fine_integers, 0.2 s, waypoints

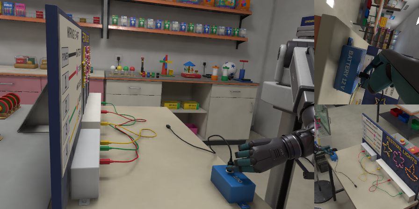R 536 282 68, 45 -75 -49, 87 49 5, 0, tips 14 35 121, 16 61 122, 7 32 70, -8 29 65, -18 30 57. Base. Camera 934 773 363, -31 -92 -23, -95 30 7
53635,28197,6831,11024,18337,-5830,0,1356,3497,12097,1638,6125,12212,713,3249,7034,-774,2901,6473,-1763,3034,5700,0,0,0

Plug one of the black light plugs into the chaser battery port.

53637,28130,6802,11017,18349,-5839,0,1462,3076,12101,1526,6546,12315,713,3249,7134,-776,2906,6491,-1685,3001,5763,9,37,1
